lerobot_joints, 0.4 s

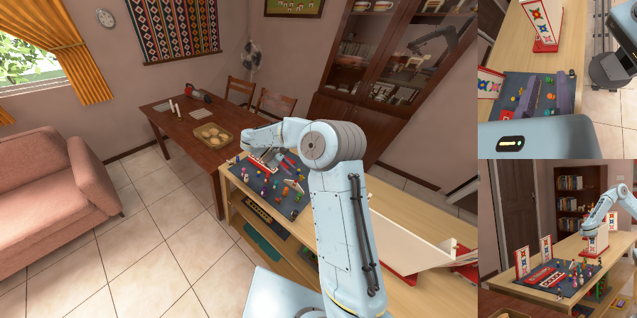R joints -25 42 22 89 -99 142 -75, 473 190 256, -15 -87 -47, -98 19 -4, 29. Torso joints 526. Base. Head 22 43. Camera 16 215 718, 68 27 -69, 37 -93 0
{"j1.pos": -25.0, "j2.pos": 42.2, "j3.pos": 22.2, "j4.pos": 88.7, "j5.pos": -98.9, "j6.pos": 141.7, "j7.pos": -75.0, "grip.pos": 40, "t1.pos": 525.6, "forward.pos": 0.0, "left.pos": 0.0, "turn_left.pos": 0.0, "pan.pos": 21.9, "tilt.pos": 43.3}

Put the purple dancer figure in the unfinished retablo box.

{"j1.pos": -27.9, "j2.pos": 45.8, "j3.pos": 26.4, "j4.pos": 91.3, "j5.pos": -102.6, "j6.pos": 138.0, "j7.pos": -70.7, "grip.pos": 40, "t1.pos": 525.7, "forward.pos": 0.0, "left.pos": -0.1, "turn_left.pos": 0.0, "pan.pos": 21.9, "tilt.pos": 43.3}
